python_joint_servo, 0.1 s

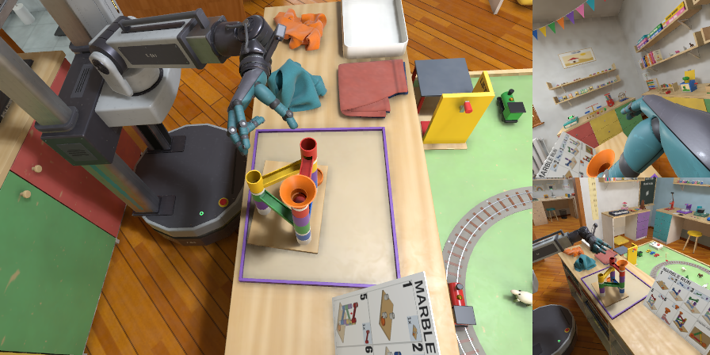R joints 26 108 51 -74 -71 130, 527 -448 1138, 49 -77 -40, -74 -62 27, 93, tips 15 -10 122, 24 104 119, 6 105 123, -9 31 79, -18 32 71. Torso joints 515. Base. Camera 607 -832 1662, -13 48 -87, 99 3 -14
arm.servo_j([0.457, 1.877, 0.051, -1.284, -1.241, 2.272])
arm.gripper.move(0.093)
arm.move_thumb(0.015, -0.010, 0.122)
arm.move_index(0.024, 0.104, 0.119)
arm.move_middle(0.006, 0.105, 0.123)
arm.move_ring(-0.009, 0.031, 0.079)
arm.move_little(-0.018, 0.032, 0.071)
torso.move(0.515)
base.move(0.000, 0.000, 0.000)

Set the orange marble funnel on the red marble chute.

arm.servo_j([0.445, 1.908, 0.047, -1.283, -1.261, 2.246])
arm.move_ring(-0.009, 0.031, 0.078)
arm.move_little(-0.018, 0.033, 0.070)
